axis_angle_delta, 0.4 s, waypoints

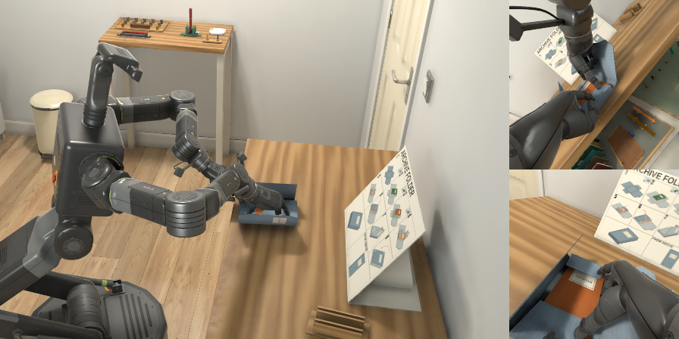R 562 -236 29, 14 31 -94, 94 -34 3, 74, tips 15 -13 123, 15 108 123, 6 44 74, -10 40 66, -21 39 60. L 464 -124 15, 25 -8 -97, -73 64 -24, 0, tips 33 -78 95, 28 -110 122, 5 -40 64, -10 -38 59, -22 -38 55. Base. Camera 10 -1590 1098, 29 80 -53, 95 -32 5

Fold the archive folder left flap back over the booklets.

right position: 0.0 -0.1 -0.5; rotation: -0.38 -0.93 0.00 2.6; gripper: 7.2; thumb: 0.0 0.1 0.0; index: 0.0 -0.3 0.1; middle: 0.0 0.0 0.0; ring: 0.0 0.0 0.0; little: 0.0 0.0 0.0
left position: -1.9 5.5 0.2; rotation: -0.66 0.72 0.23 9.4; thumb: 0.0 0.0 0.0; index: 0.0 0.0 0.0; middle: 0.0 0.0 0.0; ring: 0.0 0.0 0.1; little: 0.0 0.0 0.1
base: 0.0 0.0 0.0
